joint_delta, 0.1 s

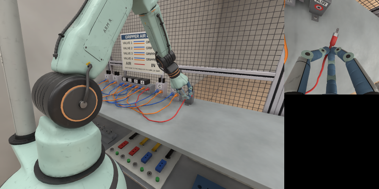R joints 1 23 112 117 -23 -18, 547 -96 99, 42 -36 -83, -33 -92 23, 0, tips 0 -14 147, 6 1 149, -3 1 148. Torso joints 286. Base. Camera -149 -323 366, 74 58 -34, 61 -79 -2

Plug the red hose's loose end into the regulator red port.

R480525496420528521543t500529481i461480463m535481465 B500500500
